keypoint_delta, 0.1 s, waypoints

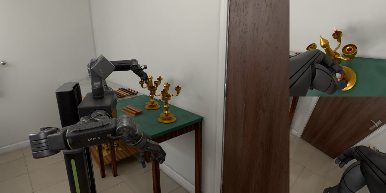R -3 502 772, 0 100 0, 92 0 39, 55, tips 13 5 105, 20 73 106, 5 73 105, -8 34 55, -17 33 50. L -5 433 1793, 33 94 -8, -24 0 -97, 7, tips 13 -28 104, 21 -46 106, 5 -47 105, -8 -36 47, -18 -35 43. Base. Camera 695, -2 29 96, 100 6 0

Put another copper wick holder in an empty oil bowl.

R501500501500499500500499500t500500500i500500500m500501500r500500500l500500500 L524459509484504499486504484t502490497i499507498m500504498r500500500l500500500 B500501500
